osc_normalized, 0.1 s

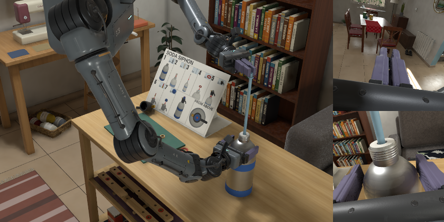R 481 79 982, 52 85 -7, 85 -52 0, 91. L 477 87 1268, 56 -83 -2, -83 -56 0, 8. Base. Camera 438 -1180 1847, -16 85 -51, 98 18 0

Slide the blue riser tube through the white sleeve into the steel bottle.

[0.000, 0.000, 0.000, 0.000, 0.000, 0.000, -0.72, 0.000, 0.004, -0.006, 0.000, 0.000, 0.000, 1.00, 0.000, 0.000, 0.000]
